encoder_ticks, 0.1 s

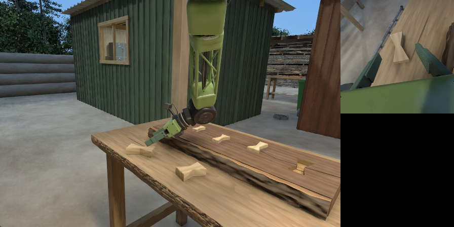R joints -2 67 79 -110 -60 -139, 1013 227 935, 1 81 -59, 100 -2 0, 89. Torso joints 816. Base. Camera 256 -12 1245, 95 21 -25, 22 -97 3
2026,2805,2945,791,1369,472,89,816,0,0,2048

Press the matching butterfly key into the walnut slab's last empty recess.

2027,2823,2938,797,1373,460,75,816,0,0,2048
